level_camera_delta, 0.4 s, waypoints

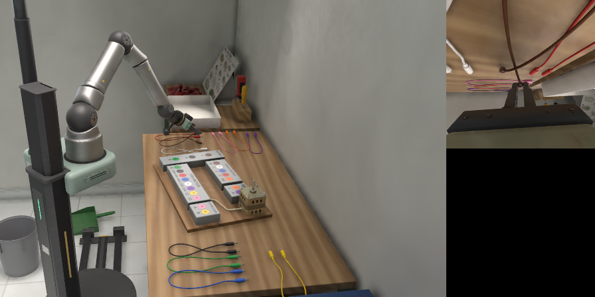R -84 892 2042, 64 64 42, -55 0 83, 11. Base. Camera 1805, 2 43 90, 100 -5 0

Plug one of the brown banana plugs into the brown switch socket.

R514347487523527518489 B500500500
